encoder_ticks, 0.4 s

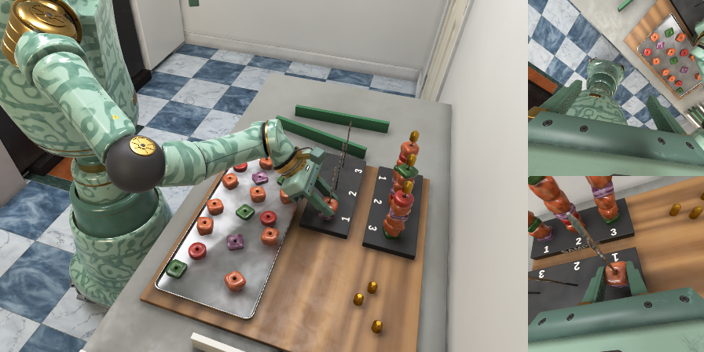R joints 61 57 -77 93 43 -72 -75, 587 -423 882, 62 -35 -71, -50 -87 -1, 33. L joints 132 1 -87 88 164 -115 127, 342 -67 1237, 0 0 -100, 0 -100 0, 110. Torso joints 346. Base. Camera 340 -984 1539, 12 71 -69, 98 -17 0
2741,2701,1173,3102,2536,1228,1196,33,3552,2062,1053,3051,3913,740,3495,110,346,0,0,2048

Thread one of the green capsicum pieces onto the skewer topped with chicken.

2740,2707,1175,3120,2540,1215,1204,44,3552,2062,1053,3051,3913,740,3495,110,346,0,0,2048
